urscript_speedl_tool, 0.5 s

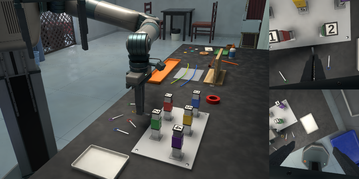R -204 141 582, 0 100 0, -87 0 -49, 128. L 7 430 745, 0 100 1, -41 0 -91, 4. Camera 505, -1 41 91, 100 3 0

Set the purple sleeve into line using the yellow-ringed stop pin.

speedl(in_tool([-0.001, 0.000, 0.000, 0.00, 0.00, 0.00]), a=5) # right
rq_move(0) # right
speedl(in_tool([0.082, 0.172, -0.008, 0.00, 0.00, 0.02]), a=5) # left
rq_move(255) # left
